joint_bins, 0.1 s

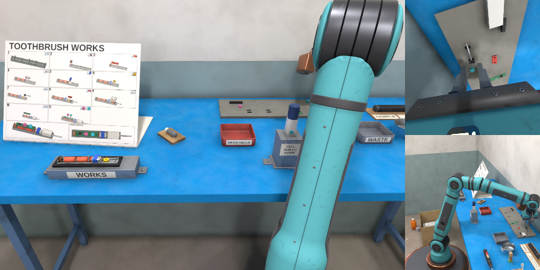R joints 25 13 91 14 83 -119, 716 -250 45, -1 27 -96, -100 -1 0, 24. Camera -250 168 460, 85 1 -53, 1 -100 0

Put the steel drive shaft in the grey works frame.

128 128 129 129 126 131 55
